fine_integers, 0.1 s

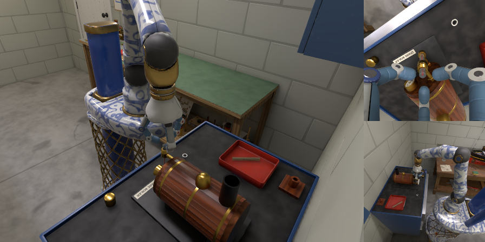R 429 -211 151, 4 3 -100, 87 50 5, 29, tips 0 -23 132, 20 11 132, -19 11 132. Base. Camera 745 -538 540, -52 64 -57, 76 65 5
42935,-21141,15098,15645,26994,649,2910,0,-2333,13250,1957,1112,13185,-1907,1059,13212,0,0,0

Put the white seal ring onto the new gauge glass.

42575,-18855,15635,15193,27312,593,3530,0,-2611,13274,2243,1292,13220,-2235,1294,13250,-21,4,0
